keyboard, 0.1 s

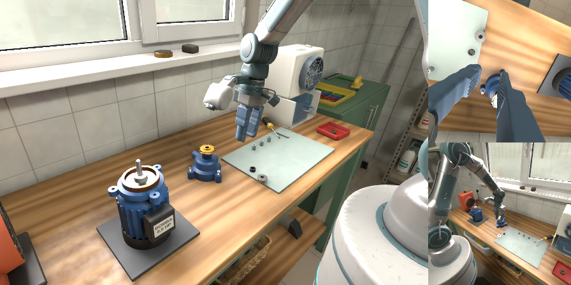R 94 367 673, -10 99 -9, -72 -13 -68, 33. Base. Camera 539, 2 50 86, 100 -3 0

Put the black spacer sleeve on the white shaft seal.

> d9 f18 w8
